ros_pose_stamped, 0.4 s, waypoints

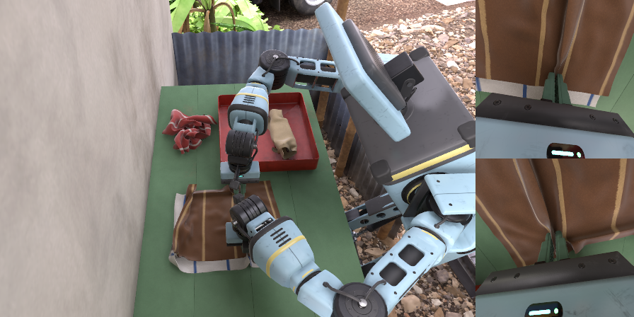R 534 0 15, 1 6 -100, 100 -1 1, 7. L 525 186 16, 0 -14 -99, -100 0 0, 3. Base. Camera 583 736 974, -4 -68 -73, -100 6 0
right_pose: {position: {x: 0.5338, y: -0.0003, z: 0.0151}, orientation: {x: -0.709, y: -0.704, z: -0.027, w: 0.018}}
right_gripper: {position: 0.0066}
left_pose: {position: {x: 0.5247, y: 0.1863, z: 0.0156}, orientation: {x: 0.704, y: -0.706, z: 0.050, w: 0.051}}
left_gripper: {position: 0.0035}
base: {forward: 0.0000, left: 0.0000, turn_left: 0.000}

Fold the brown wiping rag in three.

right_pose: {position: {x: 0.5338, y: -0.0009, z: 0.0141}, orientation: {x: -0.709, y: -0.705, z: -0.026, w: 0.020}}
right_gripper: {position: 0.0080}
left_pose: {position: {x: 0.5252, y: 0.1869, z: 0.0170}, orientation: {x: 0.702, y: -0.708, z: 0.054, w: 0.054}}
left_gripper: {position: 0.0004}
base: {forward: -0.0001, left: 0.0000, turn_left: 0.000}
